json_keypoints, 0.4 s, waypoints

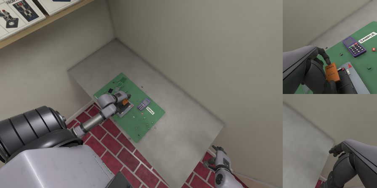R 428 -319 131, 0 0 -100, 100 0 0, 96, tips 15 -12 123, 26 105 124, 5 106 125, -16 106 122, -40 102 103. L 304 323 73, 0 -5 -100, -100 -8 0, 27, tips 15 -18 108, 24 -76 110, 5 -44 66, -12 -41 58, -27 -38 53. Base. Head 45 68. Camera 201 40 889, 27 27 -92, 70 -71 0
{"right": {"points": [428.5, -318.9, 250.7, 369.9, -318.8, 131.0, 485.9, -318.9, 130.5], "thumb": [15.0, -12.0, 123.1], "index": [25.9, 105.5, 124.4], "middle": [5.0, 106.2, 125.3], "ring": [-16.1, 106.2, 121.7], "little": [-39.7, 102.0, 103.2]}, "left": {"points": [304.0, 329.1, 193.1, 281.0, 321.6, 73.2, 327.7, 325.2, 73.2], "thumb": [15.0, -17.9, 108.5], "index": [23.5, -75.7, 109.9], "middle": [5.0, -43.8, 65.7], "ring": [-11.6, -41.1, 58.0], "little": [-27.2, -37.8, 53.4]}, "base": [0.0, 0.0, 0.000], "head": [0.777, 1.181]}

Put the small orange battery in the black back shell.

{"right": {"points": [428.7, -318.8, 250.8, 370.3, -318.9, 131.0, 486.3, -319.0, 130.6], "thumb": [15.0, -11.9, 123.1], "index": [25.9, 105.4, 124.4], "ring": [-16.1, 106.2, 121.8]}, "left": {"points": [254.0, 323.2, 160.3, 238.3, 315.6, 40.5, 270.4, 319.0, 40.5], "thumb": [15.9, -23.1, 107.5], "index": [23.5, -70.5, 108.0], "middle": [5.0, -44.8, 64.4], "ring": [-11.4, -41.1, 57.8], "little": [-27.1, -38.6, 52.5]}, "base": [0.0, 0.2, 0.000]}
